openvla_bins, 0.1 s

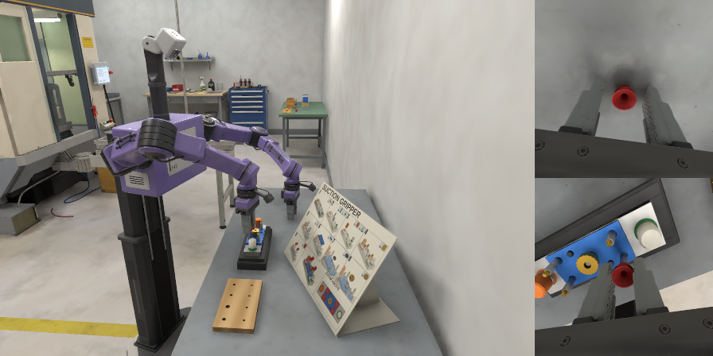R -65 176 1208, 2 94 34, -36 32 -87, 24. L 109 162 1525, 2 94 34, -31 33 -89, 46. Base. Camera 689, -2 -94 -34

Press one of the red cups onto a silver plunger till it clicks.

128 129 128 128 128 128 93 128 128 128 128 128 128 46 128 128 128
